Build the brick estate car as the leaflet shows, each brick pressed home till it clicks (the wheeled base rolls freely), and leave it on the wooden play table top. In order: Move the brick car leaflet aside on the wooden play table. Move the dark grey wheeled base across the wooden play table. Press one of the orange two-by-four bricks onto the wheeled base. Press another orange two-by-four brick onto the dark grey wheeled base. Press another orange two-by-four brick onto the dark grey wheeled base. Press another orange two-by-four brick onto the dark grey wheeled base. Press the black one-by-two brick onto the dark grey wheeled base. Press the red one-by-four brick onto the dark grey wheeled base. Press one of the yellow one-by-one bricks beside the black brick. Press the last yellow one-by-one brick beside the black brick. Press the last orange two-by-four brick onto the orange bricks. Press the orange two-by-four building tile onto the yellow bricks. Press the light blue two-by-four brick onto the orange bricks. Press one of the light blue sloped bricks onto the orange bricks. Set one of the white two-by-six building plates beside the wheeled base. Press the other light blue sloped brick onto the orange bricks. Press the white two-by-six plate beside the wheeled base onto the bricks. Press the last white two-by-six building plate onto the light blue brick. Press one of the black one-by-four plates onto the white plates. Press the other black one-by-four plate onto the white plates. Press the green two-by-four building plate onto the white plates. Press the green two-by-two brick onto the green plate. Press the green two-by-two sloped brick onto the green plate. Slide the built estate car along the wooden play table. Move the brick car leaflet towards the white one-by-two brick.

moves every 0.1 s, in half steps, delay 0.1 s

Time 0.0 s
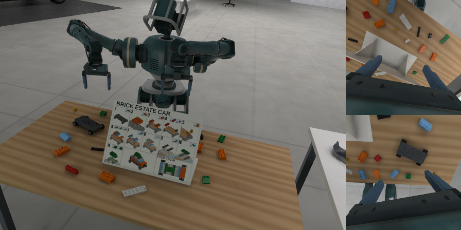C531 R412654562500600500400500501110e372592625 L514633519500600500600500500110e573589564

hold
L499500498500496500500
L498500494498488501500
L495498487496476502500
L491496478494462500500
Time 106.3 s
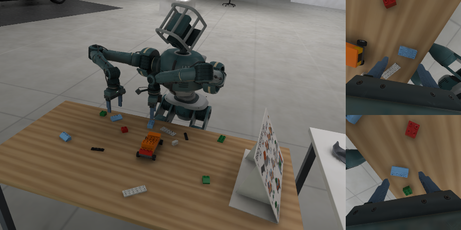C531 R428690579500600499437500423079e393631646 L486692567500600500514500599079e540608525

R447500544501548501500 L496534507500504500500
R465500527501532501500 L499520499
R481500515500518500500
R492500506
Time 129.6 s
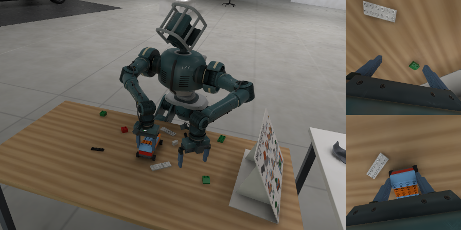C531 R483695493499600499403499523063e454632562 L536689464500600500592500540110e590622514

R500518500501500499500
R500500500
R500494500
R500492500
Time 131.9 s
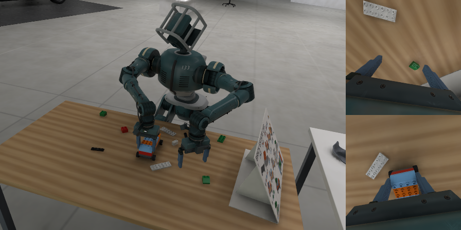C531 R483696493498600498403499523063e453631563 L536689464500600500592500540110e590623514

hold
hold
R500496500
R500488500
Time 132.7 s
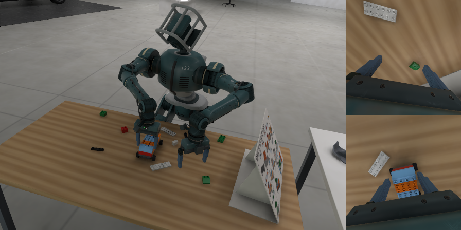C531 R484690496498600498403499525073e449626564 L535689464500600500592500540110e589623514

R543478601500522500500 L446504527
R550494615501524499500 L425506538
R550504618503526500500e466470523 L412510544
R551510619503526500500e480468519 L403512547
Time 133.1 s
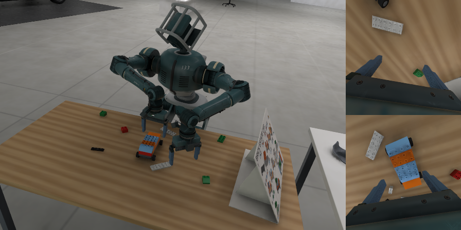C531 R494686517499600498408500540107e439618570 L522690471500600500592500540110e580621513

R551516619503526500500e489472515 L407514546
R553522618501526499500e499480507 L425522535
R550526612501524499500e507486501 L449530524
R538536589503518500500e517496493 L475532513
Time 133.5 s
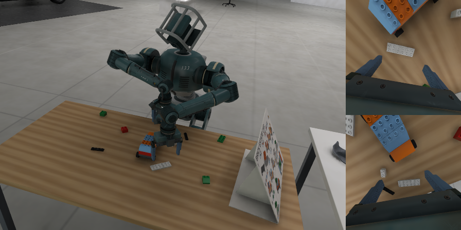C531 R504689543500600499418500557110e438613572 L504694479500600500592500540110e568623512

R527542560503514500500 L492526503
R516540530 L500516500
R506532511 L500506500
R501520501500500500500
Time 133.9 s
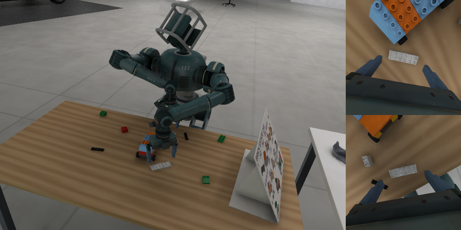C531 R509697554500600500423500563110e441615570 L502699480500600500592500540110e567625512

hold
R499502499
hold
hold
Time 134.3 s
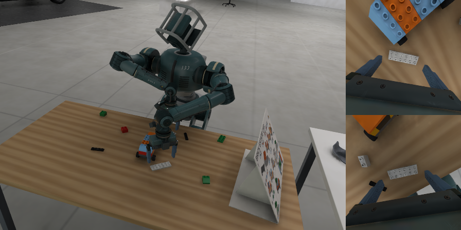C531 R509699554500600500423500563110e441615570 L502699480500600500592500540110e567625512

hold
L501518499
L501536499
L500546500
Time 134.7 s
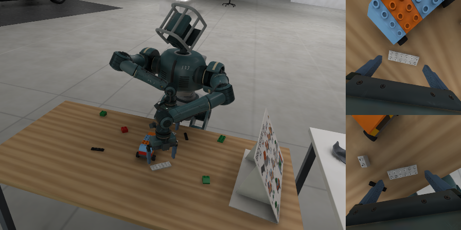C531 R509699554500600500423500563110e441615570 L502702480500600500592500540110e567627512

L500544500
L500534500
L500520500500502500460
L499508501500502500460
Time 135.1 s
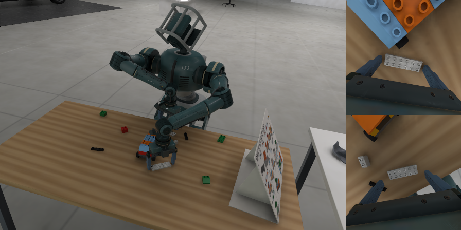C531 R509699554500600500423500563110e441615570 L502709480500600500592500539110e566630511

L500502500500500500460
hold
hold
L500500500500500500460
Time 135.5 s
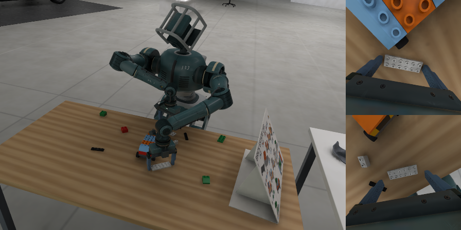C531 R509699554500600500423500563110e441615570 L502710480500600500592500539099e566631511

L499500499500500500460
L499500499500500500490
L499500501500500500490
L499500501500500500490
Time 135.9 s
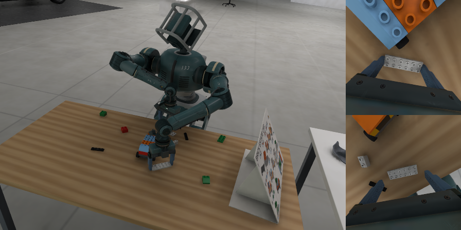C531 R509699554500600500423500563110e441615570 L502710480501600500592499539095e566631511

L500500500
hold
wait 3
L500488500
L500474500
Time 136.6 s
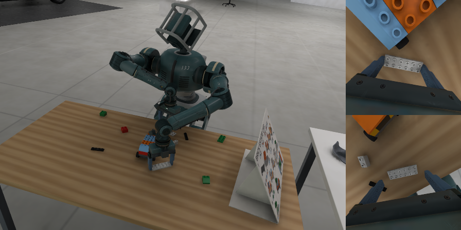C531 R509699554500600500423500563110e441615570 L502709480501600500592499539095e566630511

L497450503499498501500
L498432509500492500500
L492406517500480500500e503444508
L486394530501466499500
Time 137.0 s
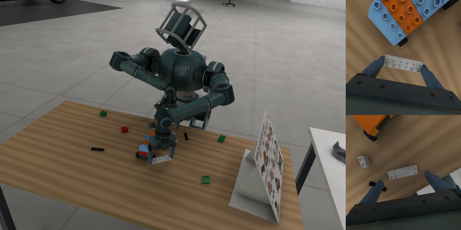C531 R509699554500600500423500563110e441615570 L501695482500600500589500546095e568622512

L476410551501446499500
L468442565500428500500
L463478574500420500500
L464504573500418500500e474474511
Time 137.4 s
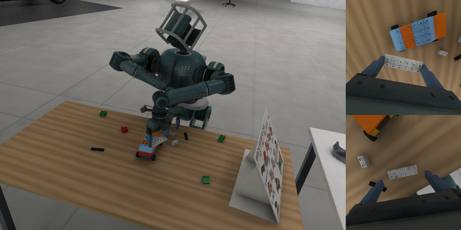C531 R509699554500600500423500563110e441615570 L495681494500600499558500582095e566612515

L470526560500432500500e474486508
L478534542501450501500e479496505
L488534522501474501500
L496526507
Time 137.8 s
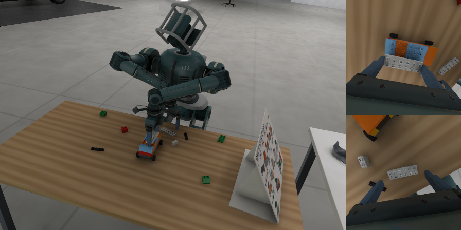C531 R509699554500600500423500563110e441615570 L490686503500600500525500597095e561610517

L500516500500498500500
L500508500
hold
hold
